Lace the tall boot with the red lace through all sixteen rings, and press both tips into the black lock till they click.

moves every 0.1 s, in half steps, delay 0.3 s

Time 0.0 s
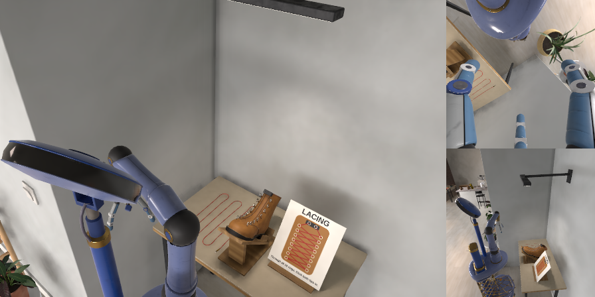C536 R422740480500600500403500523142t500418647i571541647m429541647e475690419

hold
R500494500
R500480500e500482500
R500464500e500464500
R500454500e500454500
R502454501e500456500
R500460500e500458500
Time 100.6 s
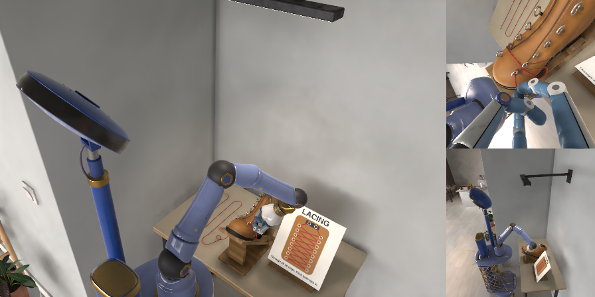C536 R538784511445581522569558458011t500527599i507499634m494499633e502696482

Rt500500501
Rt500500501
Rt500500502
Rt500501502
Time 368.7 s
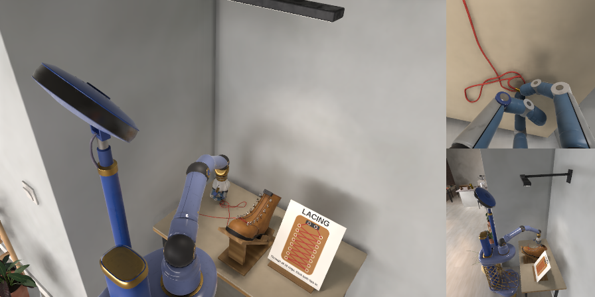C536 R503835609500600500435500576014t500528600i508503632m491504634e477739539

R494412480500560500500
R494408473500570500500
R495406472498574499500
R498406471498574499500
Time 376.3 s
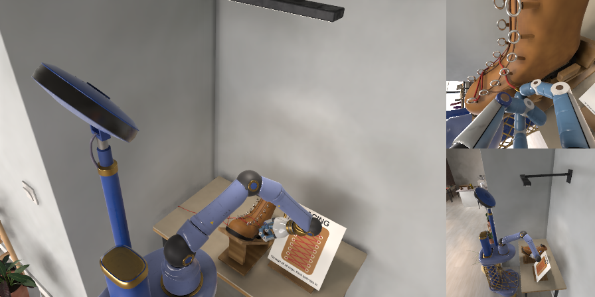C536 R546803524428553545541585467014t500528600i507503632m492503634e527721501

R497500501
R497502501
R497502503
hold
R497500501
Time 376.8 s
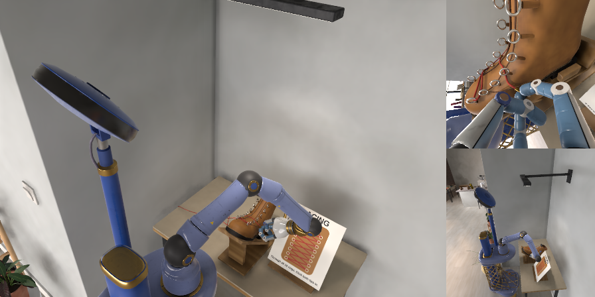C536 R546803525428553545541585467014t500528600i507503632m492503634e527721501

R497502501
R497502501
R497502501
R497500501
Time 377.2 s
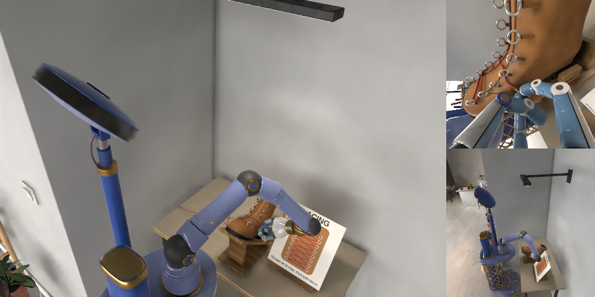C536 R546803525428553545541585467014t500528600i507503632m492503634e527721502

R497500501
R497502501
R497502501
R497502501
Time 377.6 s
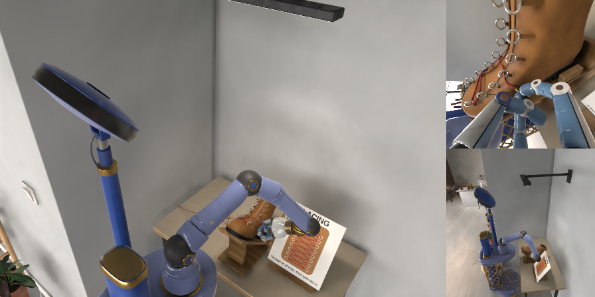C536 R545804525428553545541585467014t500528600i507503632m492503634e527721502

R497500501
R497502503
R500500500
Rt500499499
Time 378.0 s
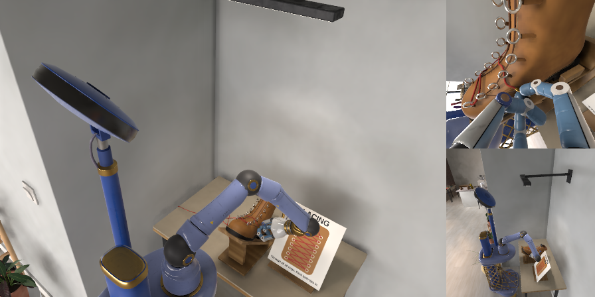C536 R545804525428553545541585467014t500528600i507503632m492503634e526721502

hold
hold
hold
Rt500500501
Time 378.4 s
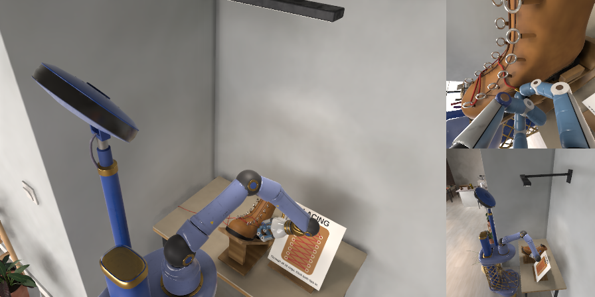C536 R545804525428553545541585467014t500527599i507503632m492503634e527721502

hold
R500498500i498500499m501500499
Rt500500499i501500500m499500500
R503498499t500499500i501501500m499501500
Rt500498501i502501500m499501500
Rt500497502i502502500m498502500
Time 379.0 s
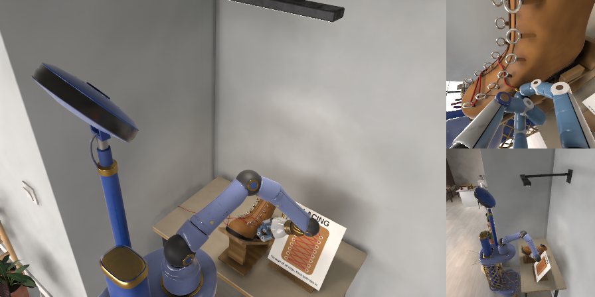C536 R545804526428553545541585467014t500527600i508503632m491503634e526721502

Rt500493506i503502500m497502500
Rt500476520i507505500m493505499
Rt500472524i508505500m493505499
Rt500472521i505504500m496503499
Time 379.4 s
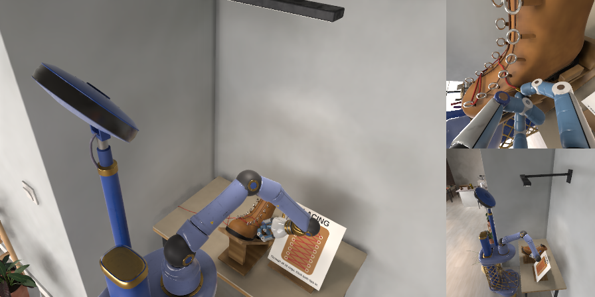C536 R545804525428553545541585467015t500525601i510505632m490505634e527721502

R503498499t500480514i501501501m500501500
R506494496t500486508i498499500
R510492493t500492505i498499500
R513490491t500495502
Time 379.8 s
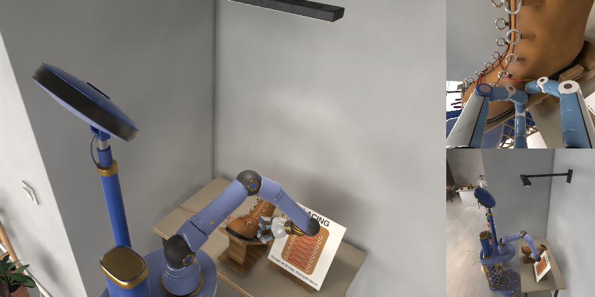C536 R545804525428553545541585467012t500495626i516509632m484509633e527721502

R515488491e509498484
R515488491e511496481
R516490490e511496481
R512492492e509498484
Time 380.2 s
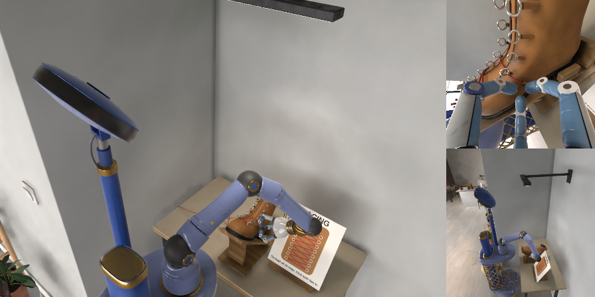C536 R548802524428553545541585467018t500484632i515508633m485509633e528721500

R509494495
R503496497
hold
hold
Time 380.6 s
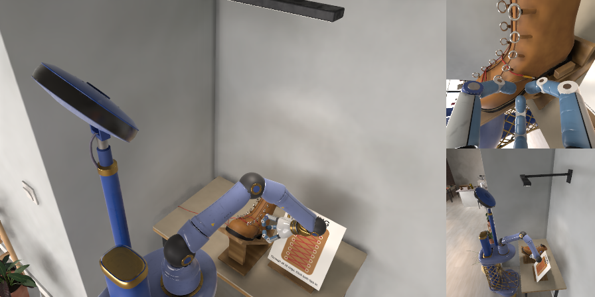C536 R550800522428553545541585467018t500483632i515508633m485509633e530720497

hold
hold
hold
hold
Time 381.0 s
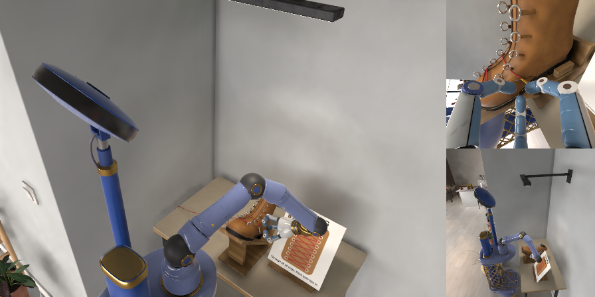C536 R551800522428553545541585467018t500483632i515508633m485509633e530720496

hold
hold
hold
hold
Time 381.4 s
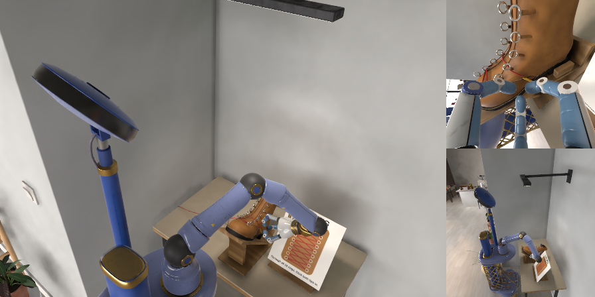C536 R551800522428553545541585467018t500483632i515508633m485509633e530720496

hold
hold
hold
hold
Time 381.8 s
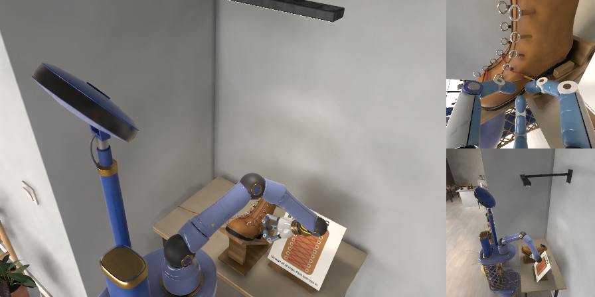C536 R550800522428553545541585467018t500483632i515508633m485509633e530720496

hold
hold
hold
hold
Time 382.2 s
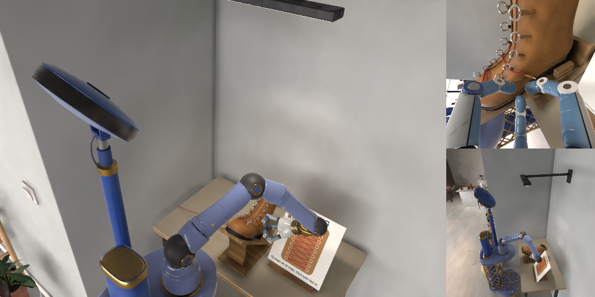C536 R551800522428553545541585467018t500483632i515508633m485509633e530720496

hold
hold
hold
hold
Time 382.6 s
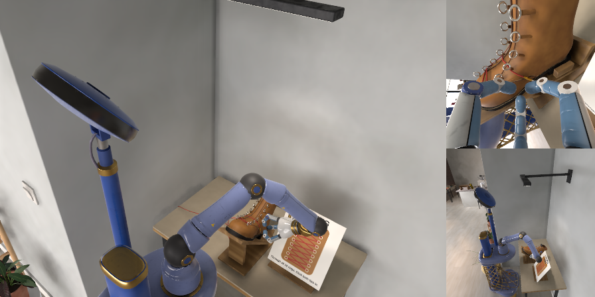C536 R550800522428553545541585467018t500483632i515508633m485509633e530720496

hold
hold
hold
hold
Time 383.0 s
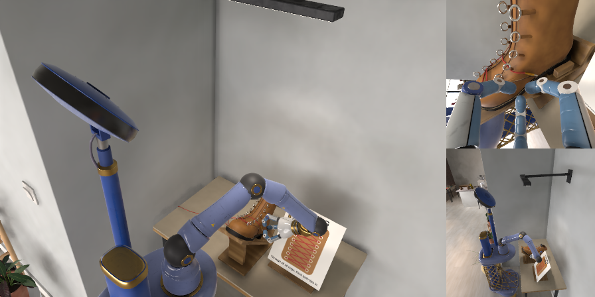C536 R551800522428553545541585467018t500483632i515508633m485509633e530720496

hold
hold
hold
hold
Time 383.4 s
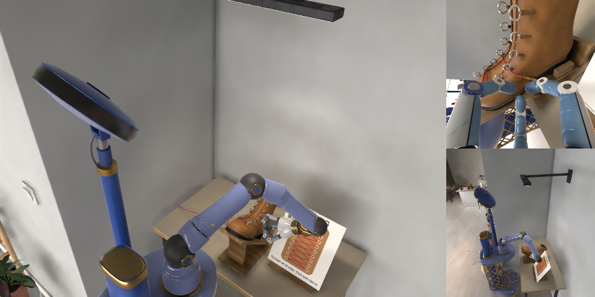C536 R550800522428553545541585467018t500483632i515508633m485509633e530720496

hold
hold
hold
hold
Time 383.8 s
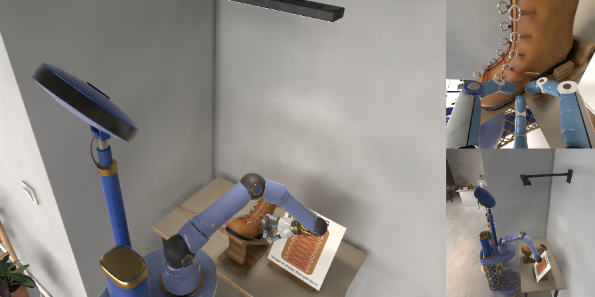C536 R550800522428553545541585467018t500483632i515508633m485509633e530720496

hold
hold
hold
R502498501516492494500
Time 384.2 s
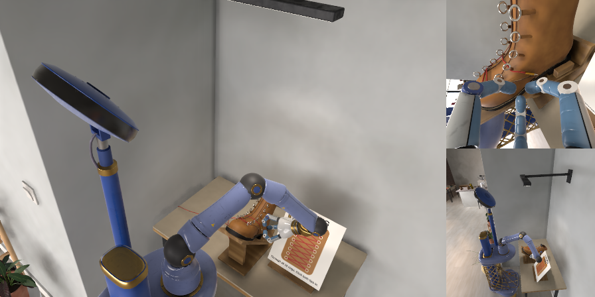C536 R551800522428553545541585467018t500483632i515508633m485509633e530720496

R503498499533482484500
R503498497549474474500
R503498499562466469500
R503496499568462467500
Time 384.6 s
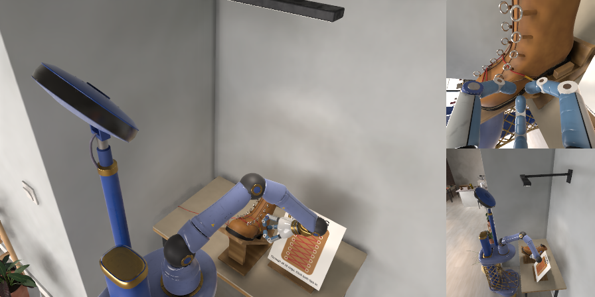C536 R551800522428552546545586475018t500483632i515508633m485509633e531720495

R503498499568462465500
R503498499568464465500e516510479
R504498500570464466500
R504498502570462466500
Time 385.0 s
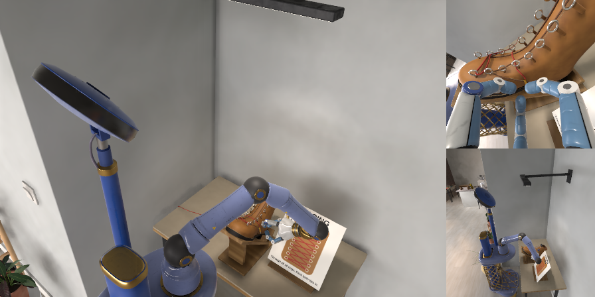C536 R551799522427546550565568533018t500483632i515508633m485509633e534720489

R504500502570462466500
R502500501567464462500
R501500503566466460500
R503498503567466458500
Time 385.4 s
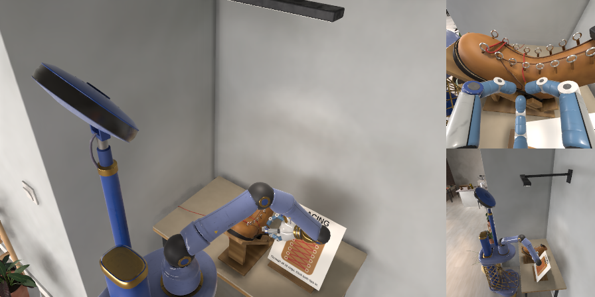C536 R552799522424540552564529572018t500483632i515508633m485509633e537723484

R503500503568468456500e507502485
R502500505568468456500
R499500506565468457500
R502500505566468455500
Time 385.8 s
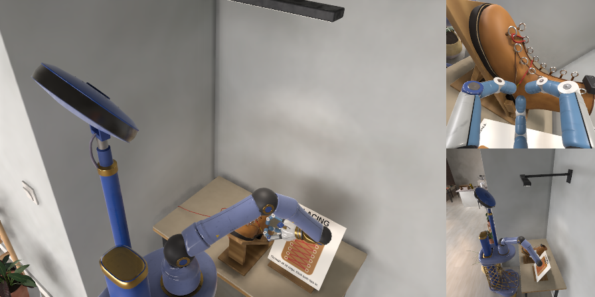C536 R553799522422537551542471586018t500483632i515508633m485509633e539724480

R502500505565470457500
R502500505565470457500
R500500504563470458500
R500500504550476468500
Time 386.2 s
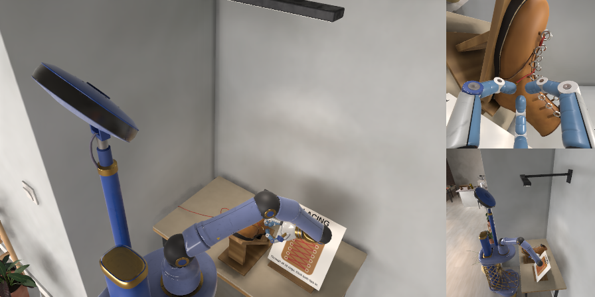C536 R553799524423537551506424565018t500483632i515508633m485509633e541724476

R501500503534484478500e502502496
R501500503516492490500
hold
R498500499500500500500
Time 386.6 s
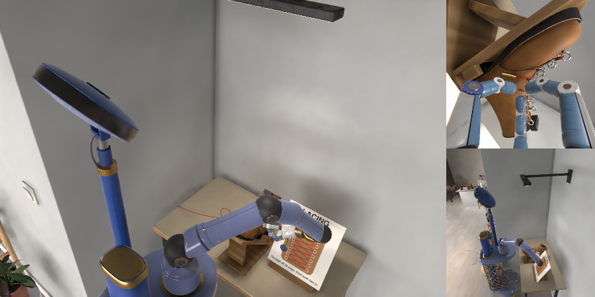C536 R553799525423537551474408528018t500483632i515508633m485509633e542725473

hold
hold
Rt500504504
Rt500505503
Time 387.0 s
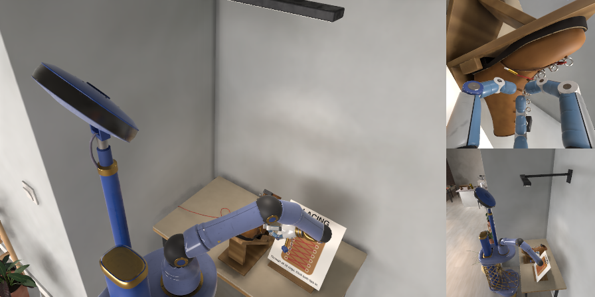C536 R553799525422537551471407523018t500483632i515508633m485509633e541725473

Rt500510495
Rt500510495
Rt500510495
Rt500509494
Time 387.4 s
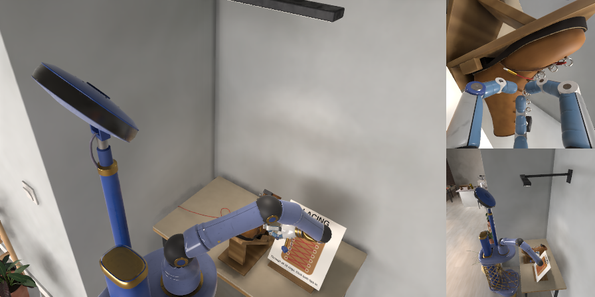C536 R553799525422537551471407524015t500487635i515508633m485509633e541725473

Rt500509494
Rt500509494
Rt500509493
Rt500508493
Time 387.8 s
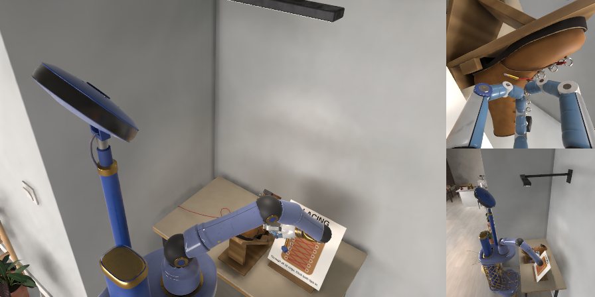C536 R553799525422537551471407524007t500500627i515508633m485509633e541725473

Rt500508493
Rt500508492
Rt500507492
Rt500507492
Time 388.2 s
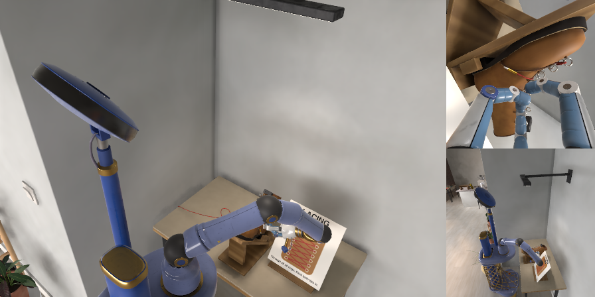C536 R553799525422537551471407524013t500510619i515508633m485509633e541725473

Rt500506492
Rt500506492
Rt500506492
Rt500505493
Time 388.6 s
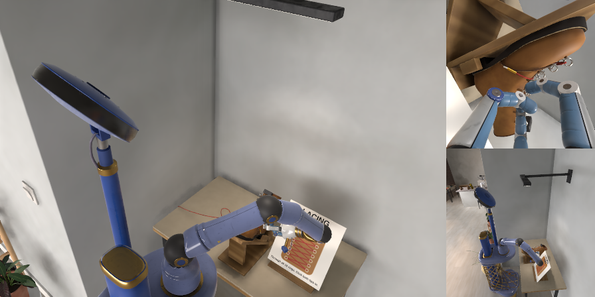C536 R553799525422537551471407524019t500519609i515508633m485509633e541725473

hold
hold
Rt500501500
hold
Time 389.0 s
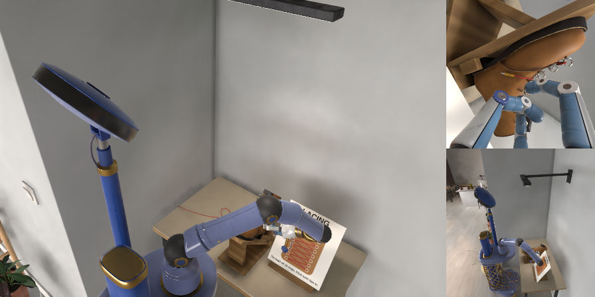C536 R553799525422537551471407524024t500526600i515508633m485509633e541725473

Rt500501502
Rt500501501
Rt500500498
Rt500499499
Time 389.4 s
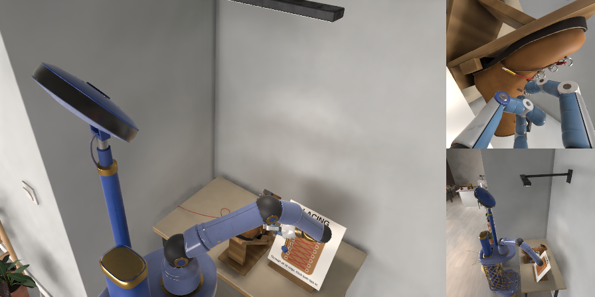C536 R553799525422537551471407524025t500527600i515508633m485509633e541725473

Rt500499499
Rt500499499
Rt500500499
hold
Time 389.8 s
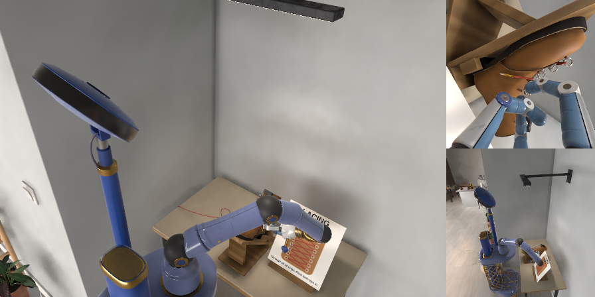C536 R553799525422537551471407524025t500527599i515508633m485509633e541725473

hold
Rt500500501
Rt500501502
hold
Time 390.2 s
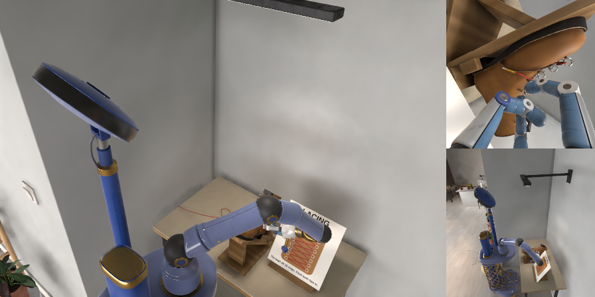C536 R553799525422537551471407524025t500527598i515508633m485509633e541725473

Rt500500498
Rt500499499
hold
Rt500499499
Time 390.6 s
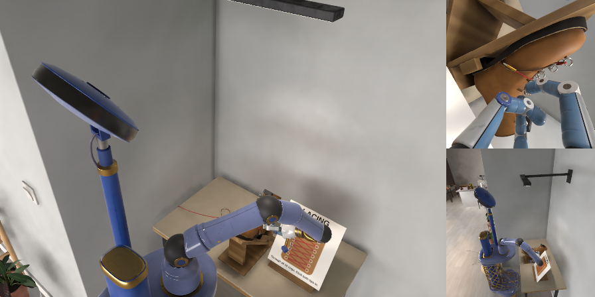C536 R553799525422537551471407524025t500528599i515508633m485509633e541725473

Rt500500499
hold
Rt500500501
Rt500500502
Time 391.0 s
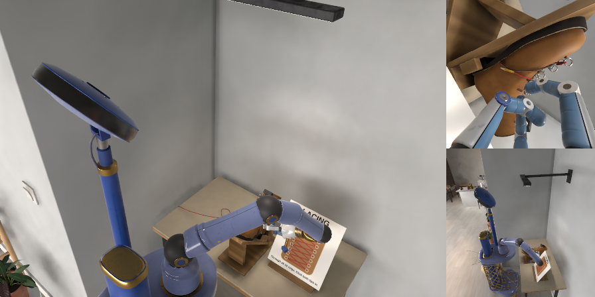C536 R553799525422537551471407524024t500527598i515508633m485509633e541725473

Rt500501502
hold
Rt500500498
Rt500499499
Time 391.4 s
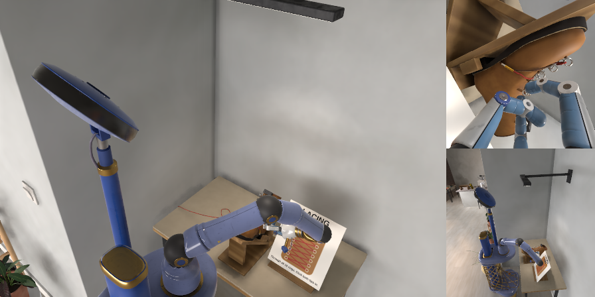C536 R553799525422537551471407524025t500527599i515508633m485509633e541725473

Rt500499499
Rt500499499
Rt500500499
Rt500501500
